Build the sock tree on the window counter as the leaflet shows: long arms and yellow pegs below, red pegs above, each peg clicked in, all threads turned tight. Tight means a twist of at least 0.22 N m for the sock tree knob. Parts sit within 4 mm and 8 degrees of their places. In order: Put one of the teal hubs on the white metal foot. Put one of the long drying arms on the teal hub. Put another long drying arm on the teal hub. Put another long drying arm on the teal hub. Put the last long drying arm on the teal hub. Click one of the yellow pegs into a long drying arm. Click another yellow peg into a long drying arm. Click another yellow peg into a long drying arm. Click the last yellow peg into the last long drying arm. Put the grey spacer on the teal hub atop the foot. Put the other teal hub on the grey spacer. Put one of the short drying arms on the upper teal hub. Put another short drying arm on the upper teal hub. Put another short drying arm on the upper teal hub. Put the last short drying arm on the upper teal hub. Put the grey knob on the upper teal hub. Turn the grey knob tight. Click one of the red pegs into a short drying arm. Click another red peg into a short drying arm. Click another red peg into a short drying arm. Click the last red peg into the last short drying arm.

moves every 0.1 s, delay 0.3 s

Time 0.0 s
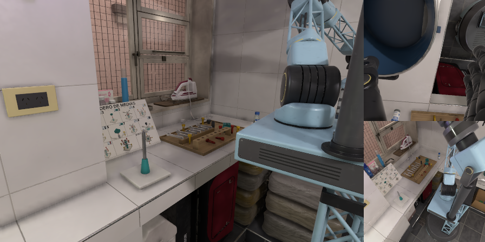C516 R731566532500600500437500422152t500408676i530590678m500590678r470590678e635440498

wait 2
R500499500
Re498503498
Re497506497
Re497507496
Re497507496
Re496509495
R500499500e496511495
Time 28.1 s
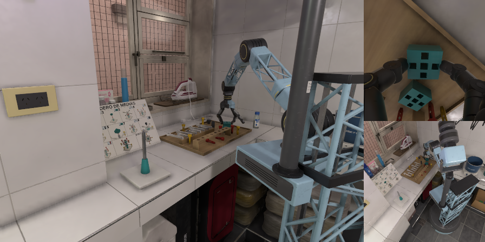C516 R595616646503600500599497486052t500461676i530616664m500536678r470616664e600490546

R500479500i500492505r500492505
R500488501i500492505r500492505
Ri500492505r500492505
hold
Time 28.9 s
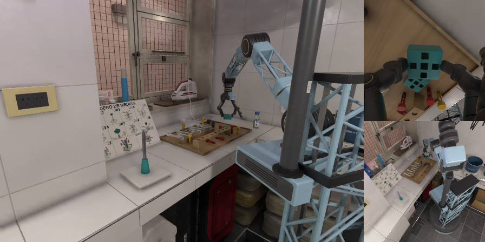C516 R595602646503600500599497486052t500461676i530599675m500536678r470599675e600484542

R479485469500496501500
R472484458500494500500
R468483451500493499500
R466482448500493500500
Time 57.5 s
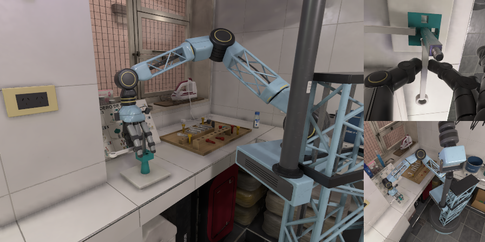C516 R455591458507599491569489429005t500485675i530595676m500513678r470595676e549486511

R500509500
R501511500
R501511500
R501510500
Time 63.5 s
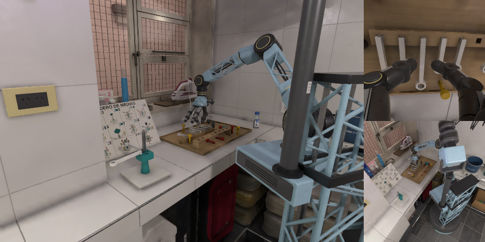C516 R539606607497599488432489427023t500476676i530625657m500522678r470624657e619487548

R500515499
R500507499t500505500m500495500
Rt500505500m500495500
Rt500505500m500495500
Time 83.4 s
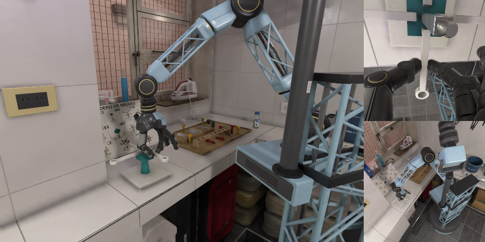C516 R477595453508599506572490569004t500485675i530595676m500512678r470594676e562456467

hold
hold
hold
R500499500t500510496m500484494
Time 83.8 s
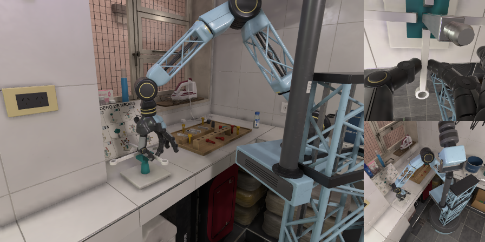C516 R477598453508599506572490569004t500485675i530595676m500512678r470594676e560457468

R500498500t500499500m500499500
Rm500501500
Rt500499500
Rm500500499
R500499500t500499499m500500499
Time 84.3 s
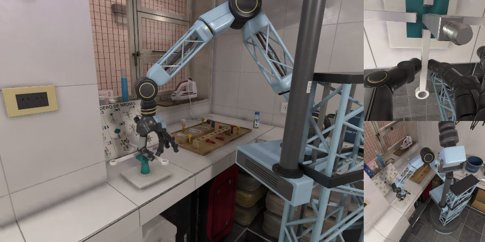C516 R477598453508599506572490569006t500484675i530595676m500513678r470594676e560457468

R500493500t500495499i500502499m500504499r500502499
R501484501t500492500i500515492m500508500r500515492
R503471506i500520489r500520489
R505461513t500497501i500520488m500503501
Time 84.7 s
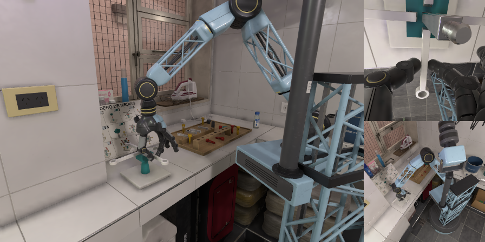C516 R477598453508599506572490569009t500482675i530595676m500515678r470594676e560457468

R510462530t500497501i500516489m500503500r500514490
R516472546t500494501i500510492m500506500r500512491
R520486558t500493500i500506494m500508500r500510492e524492515
R521497561i500504497
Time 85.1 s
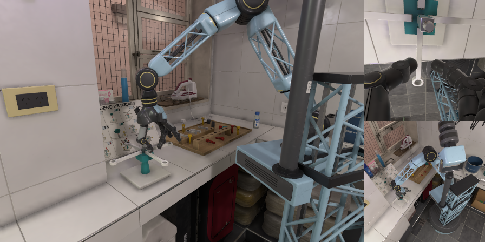C516 R478586456508600506572490569023t500476675i530613666m500522678r470611667e568453467

R521503561500501500500i500504496
R521504561
R522504562i500502498
R522504562
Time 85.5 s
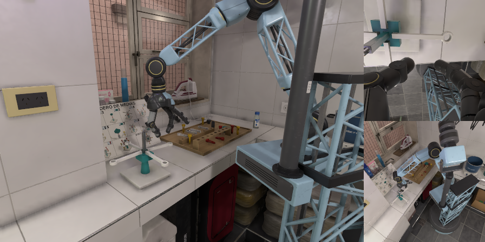C516 R486579478508600506572491569035t500470676i530621660m500528678r470623658e578449472

R522503561r500501500
R521503561501501500500
R521504562e508504521
R521505561e508505524
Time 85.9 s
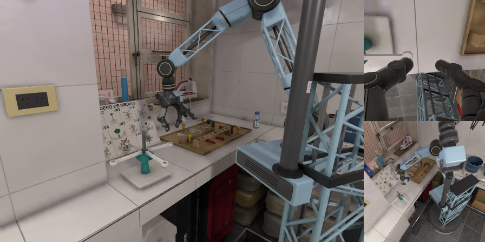C516 R495581504507600505573491568038t500468676i530625656m500530678r470624657e584448478

R521505561
R521504561500501501500
R521505561
R522505561
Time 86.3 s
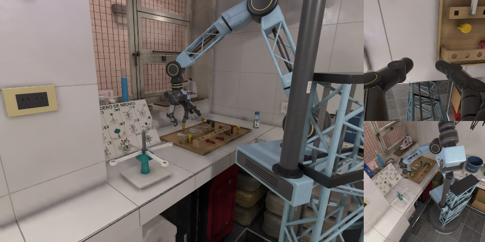C516 R504583531507600505573491568038t500468676i530625657m500530678r470625657e587450488

R521506561
R521506561
R522507561501501501500
R522507561e506517531
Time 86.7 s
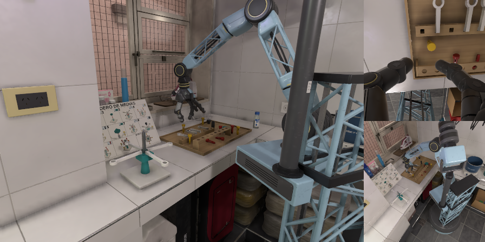C516 R513585557507600504574492567038t500468676i530625657m500530678r470625657e589454498

R521507561e506519533
R521508561e505521533
R521508561
R521508561501501500500
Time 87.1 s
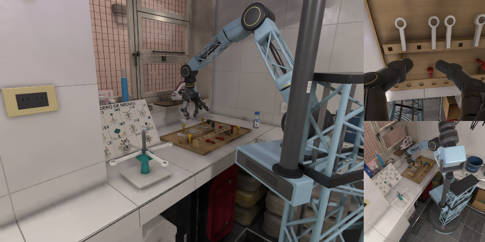C516 R522587583506600505574493567038t500468676i530625657m500530678r470625657e591460511

R521508561
R521508560
R521508561501500501500
R521509561
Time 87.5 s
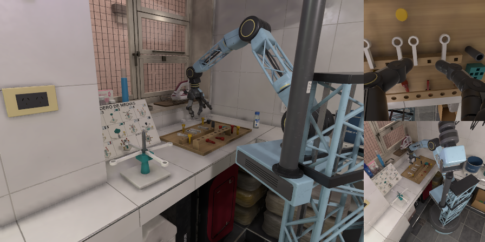C516 R531591610506600504574493566038t500468676i530625657m500530678r470625657e592471526

R521509561e505541535
R520509559501501500500e504546535
R518511553
R514513543
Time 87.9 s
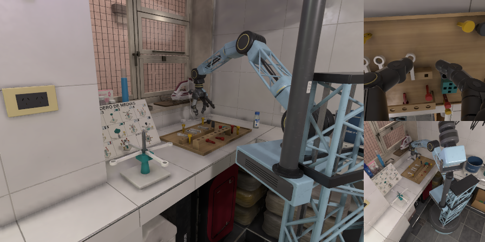C516 R541594636505600504575493566038t500468676i530625657m500530678r470625657e593485541

R508514526501500501500
R503514510
R500509502
hold
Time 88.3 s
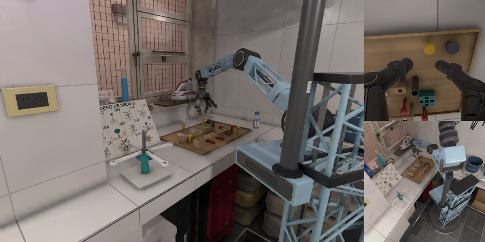C516 R548599659505600504575493566038t500468676i530625657m500530678r470625657e594505554

hold
hold
hold
hold
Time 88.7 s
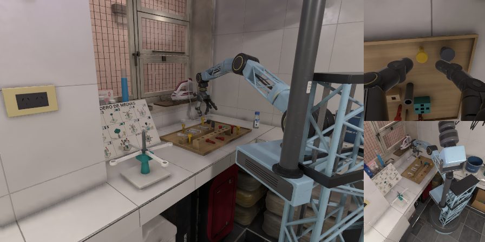C516 R549603662504600504575494566038t500468676i530625657m500530678r470625657e594509556

R499504498
R499508498
R499513498
R499515499t500502500m500498500
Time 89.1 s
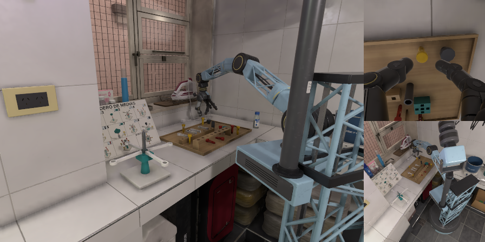C516 R549603662504600505575494565038t500468676i530625657m500530678r470625657e594509556

R500513499t500505500m500494500
R500509500t500508500m500491500
R500504500t500511500m500494500
Rt500505500m500494500
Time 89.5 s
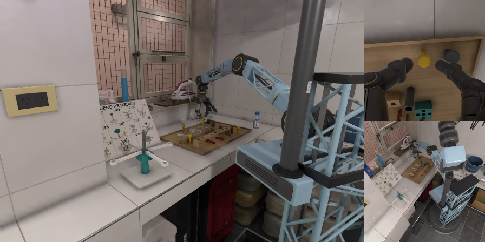C516 R549609661505600505575494565037t500469676i530625657m500529678r470625657e594510556

Rt500505500m500495500
Rt500502499i500499501m500492498r500499501
Rt500510496i500493506m500482493r500494505
R501499500t500516493m500473487r500493506
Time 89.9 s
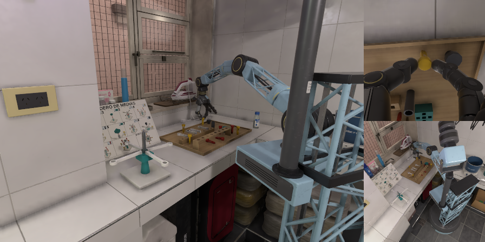C516 R549611661504600505575494565022t500477676i530625657m500522679r470625657e593511557

R501495500i500493506m500476489r500493506
R500490500t500517494i500492506m500475489r500492506
R500482500t500518493i500492506m500473488r500492506
R500475500i500492506m500472487r500492506
